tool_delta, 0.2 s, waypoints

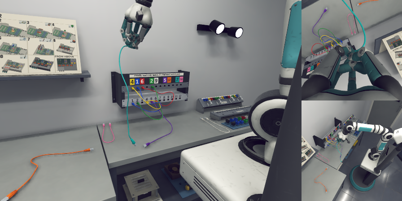R -77 -38 673, -31 92 24, -58 -38 72, 7, tips 0 -2 141, -14 4 115, 6 13 140, -9 16 142, 20 7 90. Base. Camera 1308, 0 27 96, 100 -2 0

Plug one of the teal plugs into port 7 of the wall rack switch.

R448494493499495488493t500517485i496501493m496491494r504486493l499499503 B500500500
